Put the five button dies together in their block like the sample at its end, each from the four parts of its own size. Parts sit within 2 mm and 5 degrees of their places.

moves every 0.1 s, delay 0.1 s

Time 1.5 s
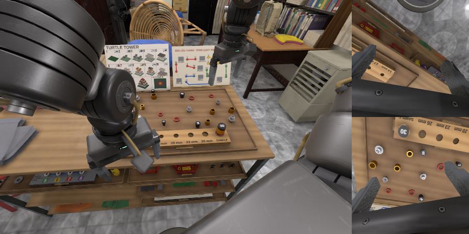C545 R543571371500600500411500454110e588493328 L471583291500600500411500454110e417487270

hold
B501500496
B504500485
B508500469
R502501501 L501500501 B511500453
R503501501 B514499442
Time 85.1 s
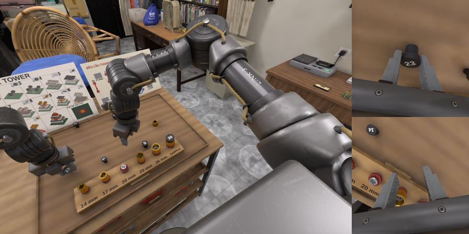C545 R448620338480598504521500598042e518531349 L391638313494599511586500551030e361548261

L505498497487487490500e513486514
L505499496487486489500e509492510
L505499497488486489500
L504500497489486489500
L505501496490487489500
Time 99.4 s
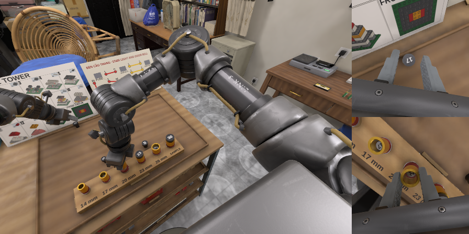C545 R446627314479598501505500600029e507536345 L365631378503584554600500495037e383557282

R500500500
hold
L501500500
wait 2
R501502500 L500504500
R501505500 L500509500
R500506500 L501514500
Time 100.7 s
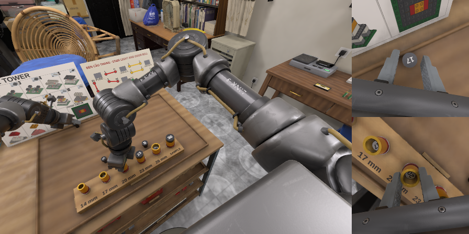C545 R446631314479598501505500600029e507538345 L366638379503584554600500495037e386562283

R501503500
hold
hold
R500501500500500500511 L500500500500500500463
hold
hold
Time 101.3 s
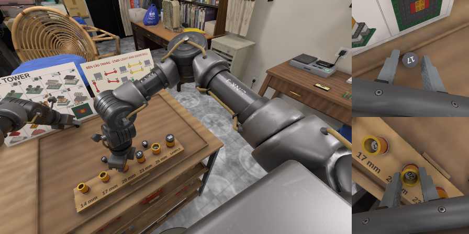C545 R446631315479598501505500600029e506539345 L366639379503584554600500495037e386563284

hold
hold
hold
R500496499 L501496499
R500490500e500489498 L502491499
R498479505500501501500 L506483493500502500500
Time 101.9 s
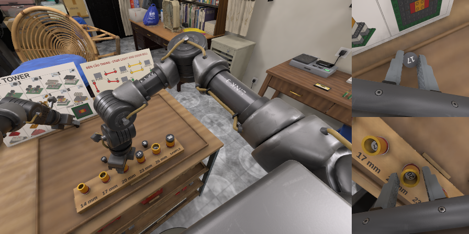C545 R446631314479598501505500600040e506539345 L366639378503584554600500495023e386563283

R494468514500504502500 L515477483500505500500
R488464528500507504506 L525474471500508500500
R482468542501508506500 L534476463500511500500e458466464
R478477553501509507500 L539480458500512500500
R476485558501510507500 L541484457500512499500
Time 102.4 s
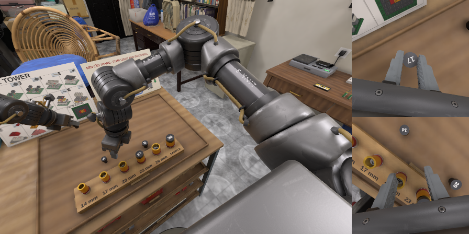C545 R442619324475597503512500599046e511531346 L374630370507584554599501486023e371551273

R475491560501511507500 L542488456499513499500
R474495560502511507500 L541489456499513499500
R474498559503511508500 L541490455499513500500
R474502560503511508500 L541491455500513500500
R475505559503511508500 L541492455500514499500e489488480
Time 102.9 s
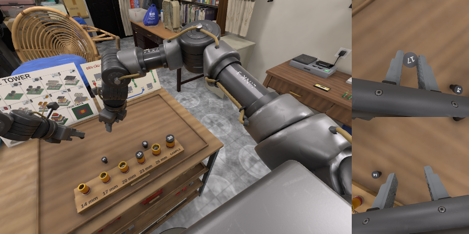C545 R429615355464593511530500595046e514533348 L395624347518584551594501465023e360544259

R475508560503511507500 L541493456500514499500e492490484
R475513559504511507500 L541494455499513499500
R474517558504510507500 L542494455499513500500
R477524553504510507500 L542495455499513500500
R480530546504509506500 L542496455499512500500
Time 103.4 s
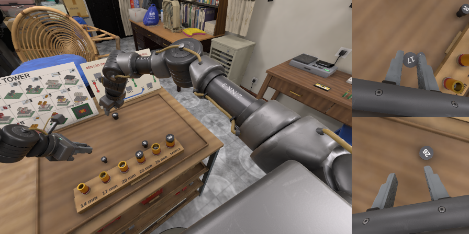C545 R417619383457588522546501589046e505543345 L413620326529584546584501446023e355539251

R485532534504507505500 L541497456499511499500e500495498
R491527518503505503500 L537499459500510499500e502496501
R496518507502503502500 L530501467500508500500e501500503
L521504478500506500500e503503505
L511504489
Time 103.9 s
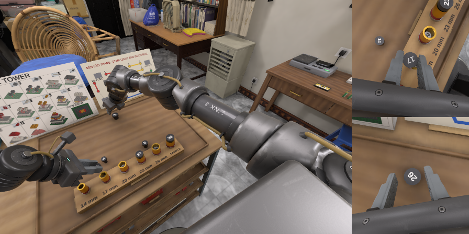C545 R413631394454584529554500584046e493558337 L430619307536584541574501433023e355537250

R500501500 L504503496
hold
hold
hold
R500505500 L500502500
R500510500 L500505500
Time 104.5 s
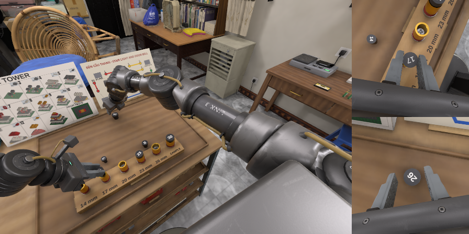C545 R413631394454584529554500584046e493558337 L432620305537584540573500432023e355538251

R499515499 L500507500
R499515499 L500507500
R500513500 L500509500
R501511500 L500511499
R500507500 L500511500
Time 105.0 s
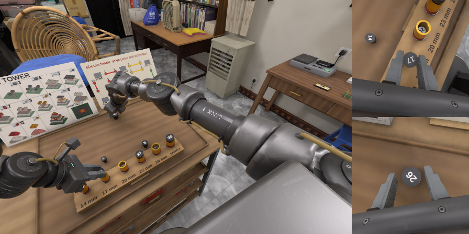C545 R412637394454584529554500584046e492562335 L432623305537584540573500432023e355540251

R500505500 L500508500
R500502500 L500505500
hold
hold
R500500500500500500460 L500501500500500500512
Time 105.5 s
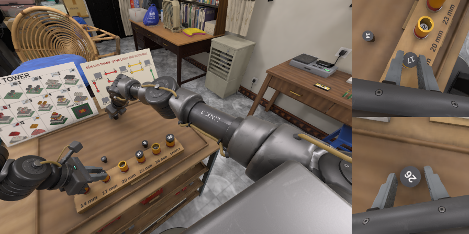C545 R412639394454584529554500584046e491564334 L432626305537584540573500432023e355543251

R500500500500500500460
R500500500500500500460
R500499500500500500460
R500499500500500500490
R500499500500500500490
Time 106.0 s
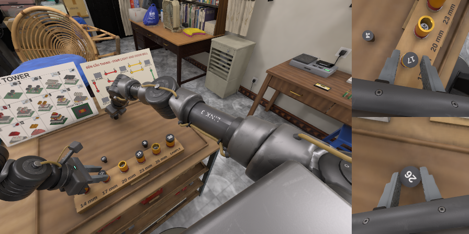C545 R412639394454584529554500584033e491564334 L432626305537584540573500432035e355544251

R501496499500500500490 L500497499
R501490499 L500493499
R507484495500498500500 L500487501499499501500
R515478486500494500500 L499482505497496503500
R526474477500491500500 L496482510495494504500
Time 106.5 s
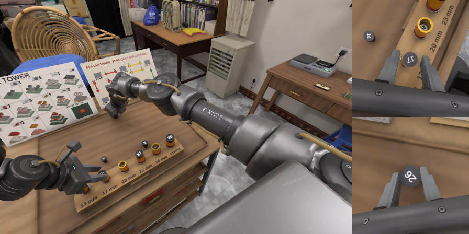C545 R413636394454584529553500585033e494561337 L432624305537584540574500432035e355542251

R535474469500489501500 L493488519493492506500
R540478463499488501500 L488497525491490507500
R542483460499486500500 L485505529490489507500e526483530
R543486459499485499500 L484512528490488507500
R543488459499485500500 L485516527490488507500
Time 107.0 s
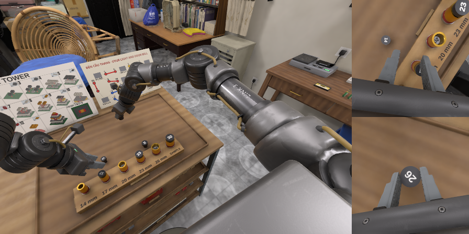C545 R426627381450583522540500591033e521548353 L428620313525590535581500441035e363531260

R544489458499486500500 L487520524490488506500
R544491458499486500500 L489520522490490505500
R545492458500485499500 L491519516492492504500
R544493458500485499500e542489502 L494516510495494503500
R544494458499485500500e541491500 L497511504497496502500
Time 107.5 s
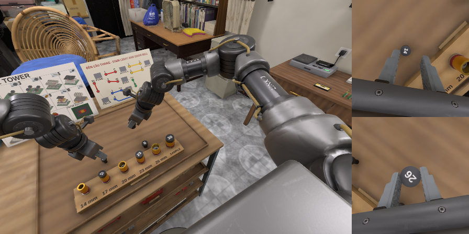C545 R446622362446584510518500598033e545543357 L422628325511597522590499457035e375533273

R545495457499486500500 L499505501
R544496458499487500500
R542498461500488499500
R535500467500490499500
R525503476499493499500
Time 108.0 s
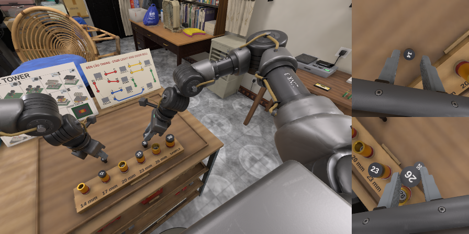C545 R467619342445584498496500600033e564540356 L421632327508598519592500461035e377535275

R514505486499496500500
hold
hold
R500500500 L500500500
hold
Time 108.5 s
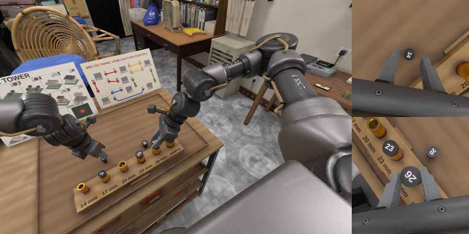C545 R476620334446584493487500599033e569542356 L421632327508598519592500461035e377535275

hold
R500502500 L500504500
R500504500 L500509500
R500506500 L500513500
R500506500 L500514500
R500508500 L500514500
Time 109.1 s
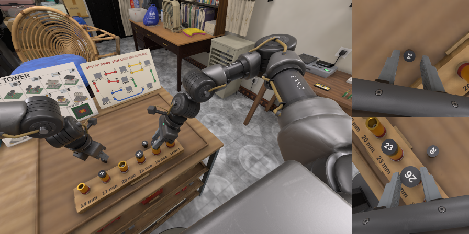C545 R476621334446584493487500599033e569543356 L421635327508598519592500461035e377537276

R500510500e499505501 L500512499
R500511500e498505501 L500508499
R500509499 L500505500
R500506499
R500502500
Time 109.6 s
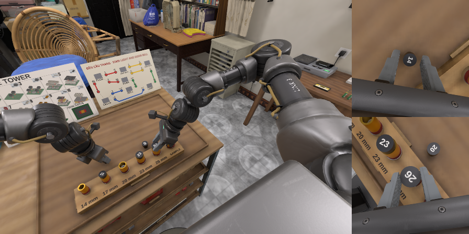C545 R476627334446584493487500599033e569547356 L421641327508598519592500461035e377541277

hold
hold
hold
R500500500
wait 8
R500500500500500500511 L500500500500500500465
hold
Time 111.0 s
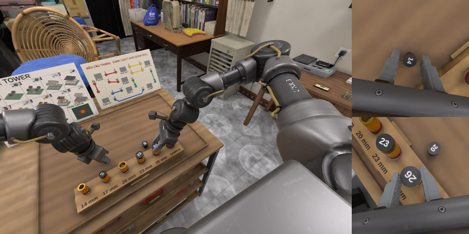C545 R476627334446584493487500599033e569547356 L421641327508598519592500461035e377541277

hold
hold
hold
hold
R500497500 L500497499
R500493500 L500493499
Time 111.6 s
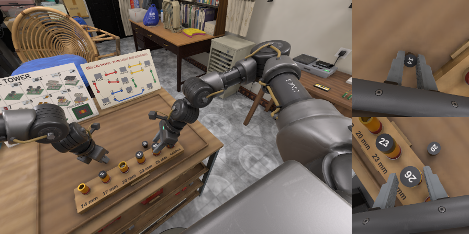C545 R476627334446584493488500599044e569547356 L421641327508598519592500461020e377541277

R498487502500502498500 L499484496500501500500
R494483505501505494500 L498474489500503500500
R487485509501509490496 L497466479500505500500
R480495514501512487500 L495466467500506500500
R476506518500513486500 L494470458500507500500
